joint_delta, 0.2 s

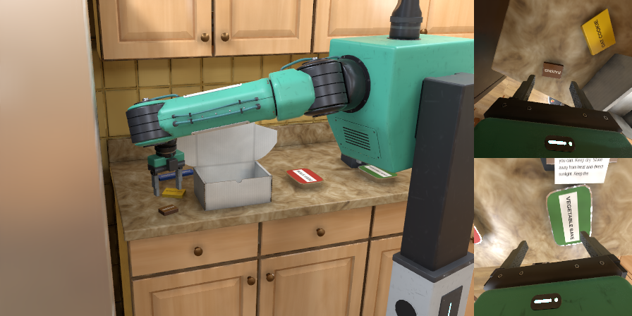R joints 52 75 -79 120 68 -72 60, 422 -383 92, 0 1 -100, -21 -98 -1, 110. L joints 68 58 -88 90 78 -73 39, 593 399 84, 0 -1 -100, 10 -100 1, 73. Torso joints 841. Base. Camera -719 1013 710, 78 -53 -34, -56 -83 1

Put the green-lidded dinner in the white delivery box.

R500503501499503501495500 B500500500
